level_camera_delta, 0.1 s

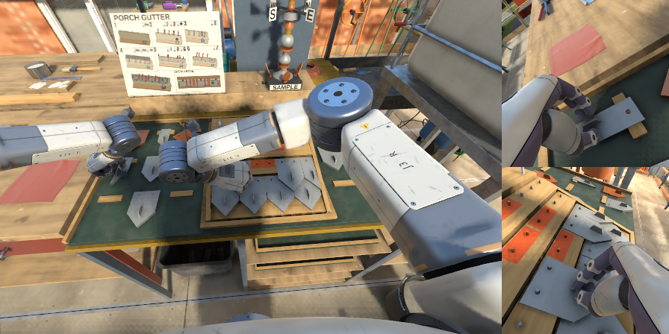R -37 478 366, 6 93 37, 100 -7 0, 0, tips 15 39 124, 24 52 126, 6 53 125, -10 43 56, -22 42 51. L -446 514 430, -8 99 15, 99 7 8, 19, tips 15 -29 124, 23 -64 126, 6 -64 125, -10 -40 66, -21 -39 59. Base. Camera 558, 0 76 65, 100 0 0

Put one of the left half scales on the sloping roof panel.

R500501500500500500501t502516494i498492497m499494497r500499500l500500500 L500500500500500500501t500500501m500500500r500500500l500500499 B500500500
